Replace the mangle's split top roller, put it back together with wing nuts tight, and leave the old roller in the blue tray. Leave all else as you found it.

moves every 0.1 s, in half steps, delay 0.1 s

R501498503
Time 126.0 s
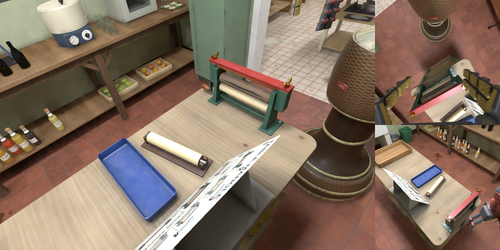C546 R595576432499600500521500402132e689464454

B501499500
B505498500
B511497500
B517495500
B522492500
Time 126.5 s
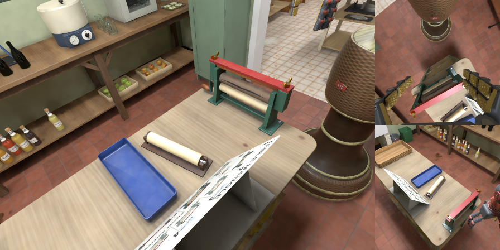C546 R592576432499600500521500402132e686464454

B527490500
R502496505 B531489500
B535488500
B538487500
B541486500
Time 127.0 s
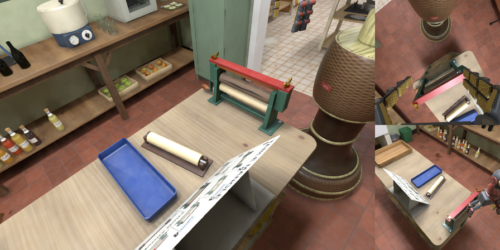C546 R575576434499600500521500402132e670464456

B544485500
B545485500
B545485500
B545485500
B544485500
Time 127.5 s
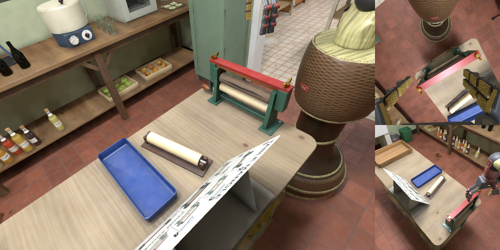C546 R551576437499600500521500402132e647464459

B542485500
B540486500
R503496503 B537487500
B533489500
B529490500
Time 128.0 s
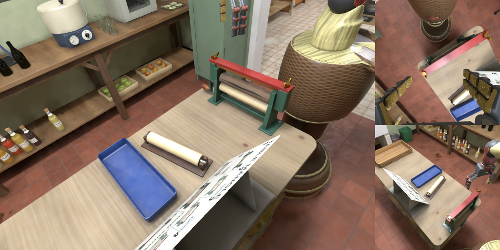C546 R529576440499600500521500402132e624464462

B525492499
B519493500
B514495500
B508497500
hold
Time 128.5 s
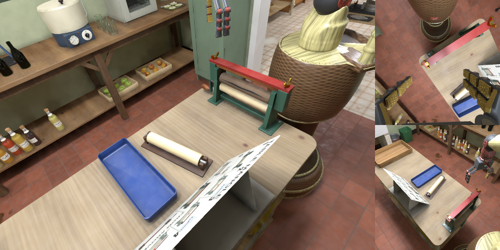C546 R518576441499600500521500402132e612464463

hold
R502504507500522500460
R497512514500548500460
R494522523500574500460
R494528530500594500500
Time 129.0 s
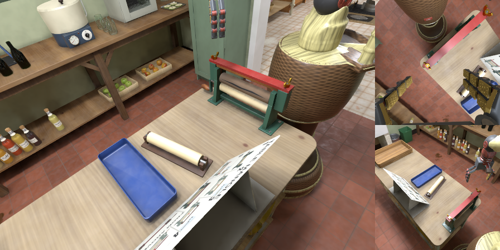C546 R517578443499600500498500400132e610464463

R495532532500608500460
R497532533500612500460
R497530533500614500460
R495530532502614501460
R495532532502614501460
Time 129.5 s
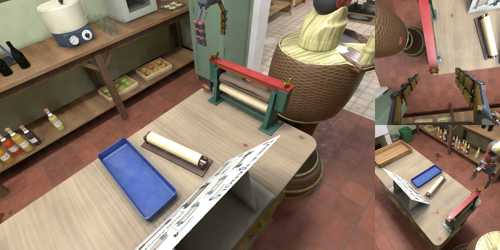C546 R516587451500600500414500449094e606466464

R495532532502612501460
R495530532502608501460
R497526528502598501460
R498520523500576500460
R499512515499552502460
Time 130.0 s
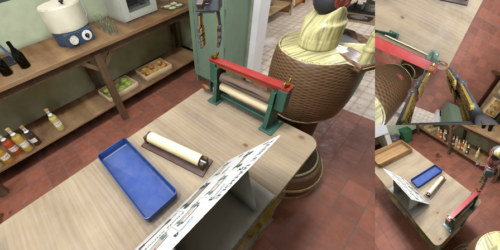C546 R514596459501600500409501542048e600468466

R500504506501528503460
R503500503502510501465
hold
hold
hold
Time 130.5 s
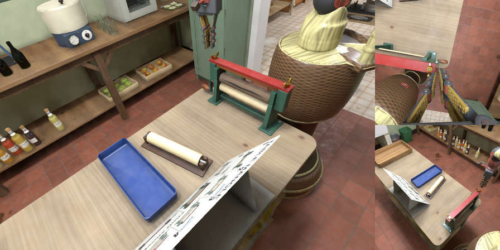C546 R514597460500600500418500557003e599468466

hold
R501494503
hold
R501494503
hold
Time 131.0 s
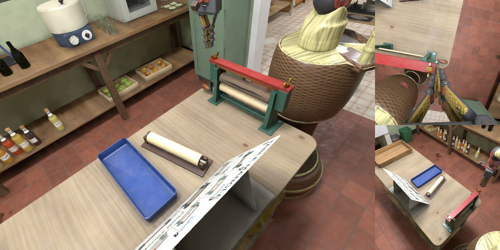C546 R514597460500600500418500557000e599468466

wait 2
R504512499
R504528499
R504536499
R500532494
R487522464
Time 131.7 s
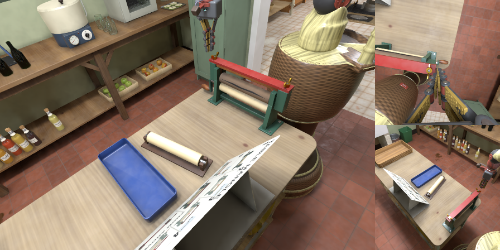C546 R514602460500600500418500557000e597470466

R479510433
R501500424499500502500
R538498439
R570494480
R583494522
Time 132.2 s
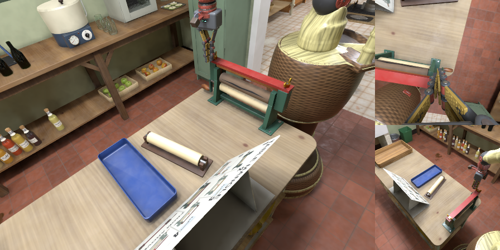C546 R513606446500600501418500557000e595471461

R569496564
R539498588
R493498582
R454498558
R429498516
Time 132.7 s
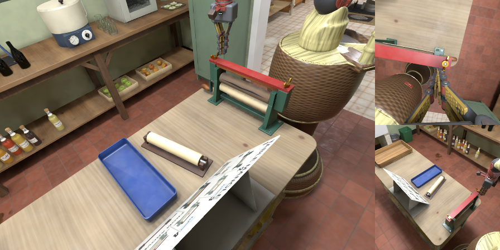C546 R526605459499600499418500557000e605468466

R421498477
R441496437
R474496417
R518494424
R554494449
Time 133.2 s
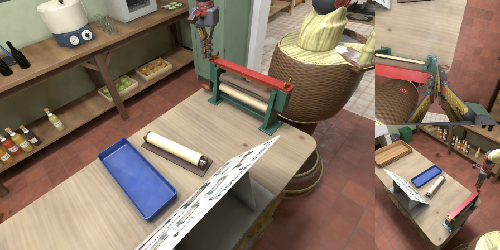C546 R510605452500600500418500557000e592472463

R575494492
R581496534
R560498572
R526498589
R480498576
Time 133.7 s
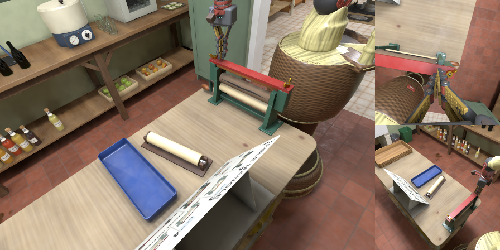C546 R526605452499600500418499557000e605468464

R447498549
R427500504
R423498465
R450496430
R485494414
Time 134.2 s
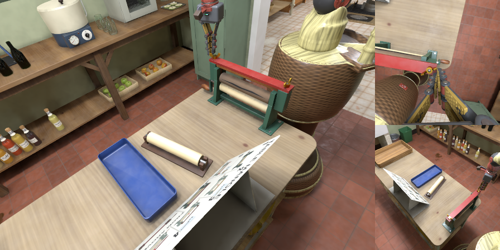C546 R513605459500600500418501557000e595471465

R529494428
R561494458
R578496506
R579496548
R551498579
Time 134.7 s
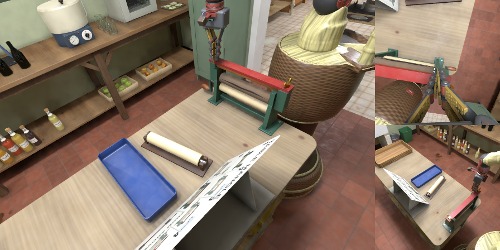C546 R520605445499600501418499557000e600469462

R514496587
R470498568
R438500538
R422500492
R428496452
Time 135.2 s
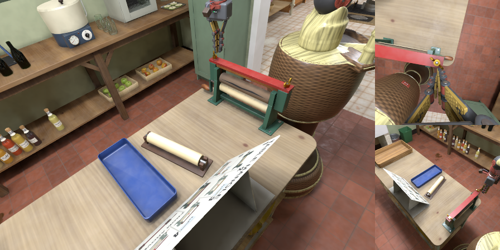C546 R521605462500600499418500557000e601469467

R459494422
R498496415
R541494436
R569494471
R580496519
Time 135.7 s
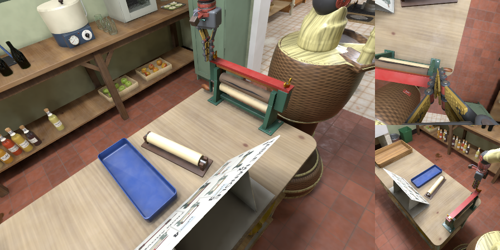C546 R513604446500600501418500557000e595471461

R571498556
R536498578
R499496576
R486498548
hold
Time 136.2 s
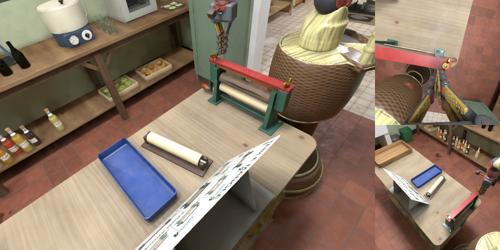C546 R526604458499600499418500557000e605468466

R501498504
hold
R503494503500500500540
R502482501500500500540
R500468500500498500540
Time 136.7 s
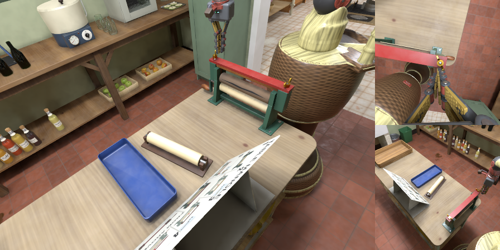C546 R525604460500600500418500557000e605468466

R494466494500486500540
R487476487500474500540
R479488480500464500540
R474496478500458500540
R477502480498462499540
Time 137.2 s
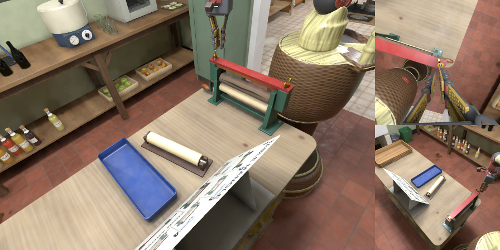C546 R522598458500600500410500543014e606467466

R486506487498470499533
R494516494499484502500
R500526500
R504530501
R504526501
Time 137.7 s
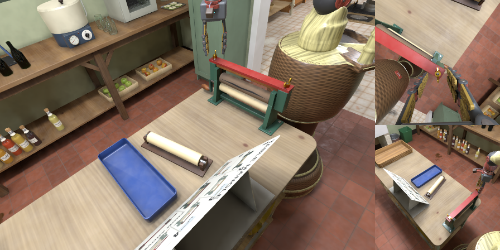C546 R518602454500600500402500522056e600469464

R501514503
R501502503
hold
hold
R502498501500500500460
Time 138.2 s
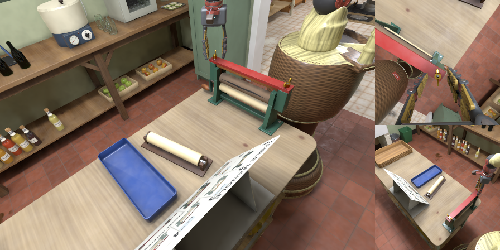C546 R518606454500600500402500522056e598470464

R502498501500500500460
R501498503500500500460
hold
hold
R502496501500500500460
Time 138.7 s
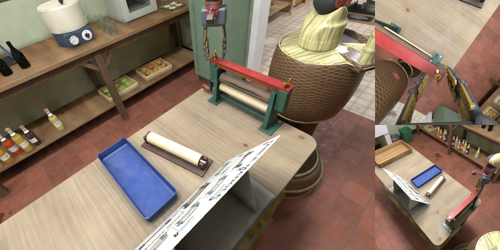C546 R518606454500600500402500522050e598470464

R502496501500500500460
R502496501500500500466
hold
hold
hold
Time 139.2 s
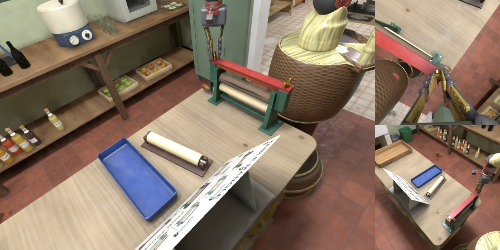C546 R518606454500600500403500522017e598470464

hold
R504498501498474499500
R504498501498428499500
R504496501498394499500
R504496501500382500500
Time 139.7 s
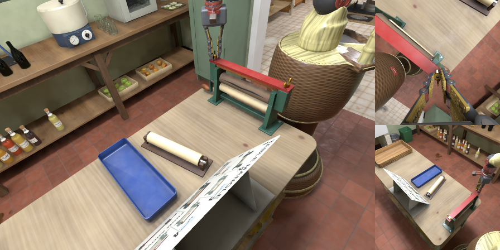C546 R518606454500600500400500499017e598470464

R504496501498382499500
R504496501498382499500
R504496501498382499500
R504494501498382499500
R504494501498382499500
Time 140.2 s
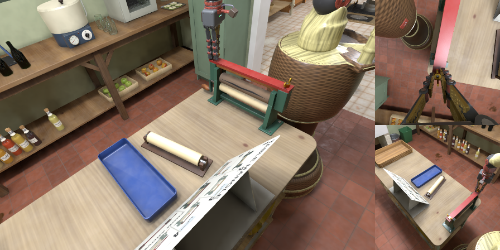C546 R518606454500600500453500412016e598470464

R504494501498382499500
R504494501498380499500
R504494501498380499500
R504492501498382499500
R504492501498382499500
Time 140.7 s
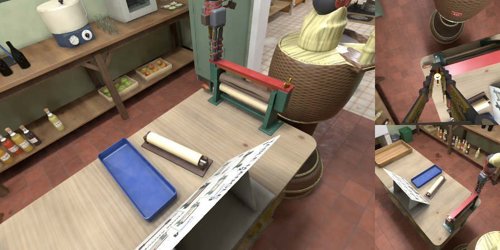C546 R518606454500600500556500417016e598470464

R504492501498408499500
R504496501500454500500
hold
hold
R504488501
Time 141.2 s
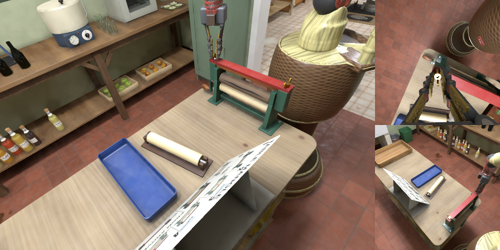C546 R518605454500600500594500467016e599470464

R504476501
R503466499500506500500
R495464496499516502500
R482472485500540500500
R467486474501568498500
